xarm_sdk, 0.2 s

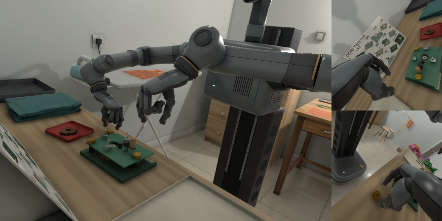R 473 -278 41, 6 4 -100, -34 94 2, 21, tips 17 20 124, 26 72 125, 6 43 75, -13 40 66. L 547 64 207, 0 1 -100, -89 45 0, 17, tips 16 -23 123, 26 -70 125, 6 -43 75, -13 -40 67. Camera 917 500 426, -65 -69 -32, -75 65 13
right.set_servo_cartesian([472.5, -278.0, 40.9, 178.9, 4.0, -160.5])
right.set_gripper_position(188)
right.move_thumb(16.7, 20.1, 123.6)
right.move_index(25.8, 72.1, 125.1)
right.move_middle(5.6, 43.4, 75.2)
right.move_ring(-13.1, 39.9, 66.2)
left.set_servo_cartesian([547.3, 63.5, 207.0, 179.8, 0.3, -116.8])
left.set_gripper_position(155)
left.move_thumb(16.4, -22.7, 123.3)
left.move_index(25.6, -69.9, 125.0)
left.move_middle(5.6, -43.3, 74.7)
left.move_ring(-13.1, -40.1, 66.6)

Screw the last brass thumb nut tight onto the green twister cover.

right.set_servo_cartesian([469.9, -287.4, 38.8, 178.2, 5.7, -160.6])
right.set_gripper_position(190)
right.move_thumb(16.7, 19.7, 123.8)
right.move_index(25.9, 72.1, 125.1)
right.move_middle(5.6, 43.3, 75.2)
right.move_ring(-13.3, 40.2, 65.8)
left.set_servo_cartesian([547.4, 63.7, 207.0, 179.9, 0.4, -116.8])
left.set_gripper_position(159)
left.move_thumb(16.6, -23.0, 123.3)
left.move_index(26.2, -69.3, 125.0)
left.move_middle(5.6, -43.4, 74.9)
left.move_ring(-13.2, -40.0, 66.7)
